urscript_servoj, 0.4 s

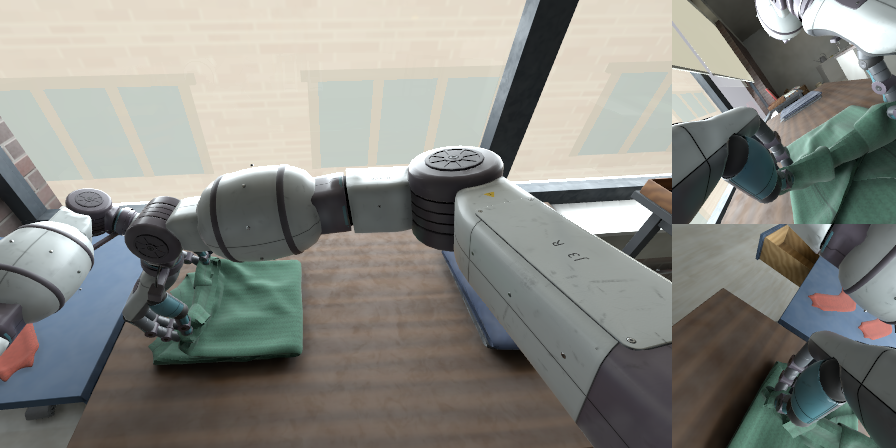R joints 102 2 -99 87 83 -61 -4, 569 275 897, -1 -31 -95, 0 95 -31, 0, tips 23 50 151, 30 71 154, 6 70 154. L joints 66 39 -35 61 115 -86 -87, 769 284 898, 0 -46 -89, 0 89 -46, 0, tips 24 -50 151, 31 -71 155, 6 -69 153. Torso joints 497. Base. Head -5 40. Camera 189 -7 1474, 76 -7 -64, -9 -100 0
servoj([1.7803, 0.0427, -1.7335, 1.5192, 1.4542, -1.0693, -0.0738]) # right
rq_move(255) # right
set_thumb([0.023, 0.050, 0.151]) # right
set_index([0.030, 0.071, 0.154]) # right
set_middle([0.006, 0.070, 0.154]) # right
servoj([1.1525, 0.6857, -0.6153, 1.0663, 2.0032, -1.4975, -1.5159]) # left
rq_move(255) # left
set_thumb([0.024, -0.050, 0.151]) # left
set_index([0.031, -0.071, 0.155]) # left
set_middle([0.006, -0.069, 0.153]) # left
set_torso([0.497])
set_base([0.000, 0.000, 0.0000])
set_head([-0.0883, 0.6988])

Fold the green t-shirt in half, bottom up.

servoj([1.7566, 0.0244, -1.7499, 1.4913, 1.4275, -1.0582, -0.0759]) # right
set_thumb([0.025, 0.072, 0.142]) # right
set_index([0.029, 0.054, 0.147]) # right
set_middle([0.006, 0.062, 0.150]) # right
servoj([1.1425, 0.6696, -0.6095, 1.0186, 2.0010, -1.5082, -1.5606]) # left
set_thumb([0.024, -0.071, 0.143]) # left
set_index([0.029, -0.051, 0.147]) # left
set_middle([0.006, -0.063, 0.150]) # left
